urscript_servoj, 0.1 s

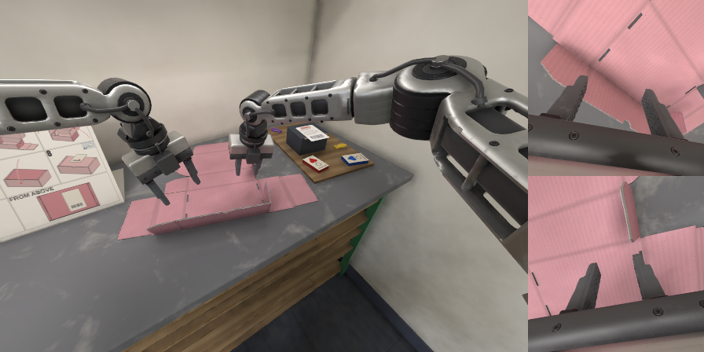R joints 101 15 -114 69 -78 61 -131, 585 -59 866, 23 13 -96, 4 -99 -13, 42. L joints 108 32 -109 91 -72 72 -91, 488 107 910, 5 -15 -99, 55 -82 15, 70. Torso joints 332. Base. Head -11 39. Camera 123 -17 1216, 76 -15 -63, -20 -98 0
servoj([1.7657, 0.2686, -1.9845, 1.1970, -1.3546, 1.0592, -2.2792]) # right
rq_move(157) # right
servoj([1.8799, 0.5522, -1.9089, 1.5904, -1.2577, 1.2496, -1.5945]) # left
rq_move(92) # left
set_torso([0.332])
set_base([0.000, 0.000, 0.0000])
set_head([-0.2002, 0.6793])

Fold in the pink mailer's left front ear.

servoj([1.7452, 0.1491, -2.0499, 1.1344, -1.3727, 1.1628, -2.2463]) # right
rq_move(64) # right
servoj([1.9213, 0.7252, -1.9320, 1.7997, -1.2089, 1.1991, -1.2037]) # left
set_base([0.000, 0.000, 0.0002])
set_head([-0.1981, 0.6799])
